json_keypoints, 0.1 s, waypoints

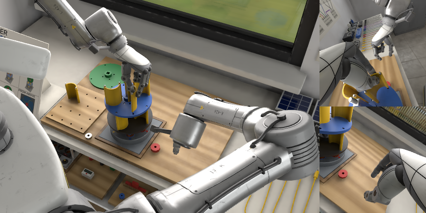R 538 103 140, -9 15 -98, 83 56 0, 23, tips 14 24 134, 16 78 136, 7 46 80, -11 43 71. L 498 267 260, -18 -19 -97, -63 78 -3, 0, tips 17 -42 134, 18 -56 135, 7 -48 68, -11 -46 60. Camera 39 -471 1086, 42 56 -72, 80 -60 0
{"right": {"points": [549.8, 85.5, 257.9, 520.8, 91.4, 139.7, 556.0, 115.2, 139.9], "thumb": [14.1, 23.6, 134.4], "index": [16.2, 78.2, 135.6], "middle": [7.1, 46.4, 79.9], "ring": [-10.7, 43.3, 71.2]}, "left": {"points": [519.3, 289.3, 376.3, 491.3, 274.5, 260.2, 503.9, 259.0, 260.8], "thumb": [17.1, -41.8, 133.7], "index": [17.9, -55.8, 135.4], "middle": [7.1, -48.2, 67.7], "ring": [-11.5, -46.0, 60.5]}}

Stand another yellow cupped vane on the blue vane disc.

{"right": {"points": [550.5, 85.7, 257.3, 521.5, 91.5, 139.1, 556.6, 115.2, 139.2], "thumb": [13.6, 22.9, 134.3], "index": [16.8, 78.3, 135.6], "middle": [7.0, 46.5, 80.1], "ring": [-10.7, 43.5, 71.1]}, "left": {"points": [515.6, 290.3, 373.9, 490.6, 274.5, 257.2, 503.3, 259.1, 258.3], "thumb": [18.4, -53.4, 129.7], "index": [19.9, -44.6, 131.2], "middle": [7.1, -48.2, 67.6], "ring": [-11.5, -46.0, 60.4]}}
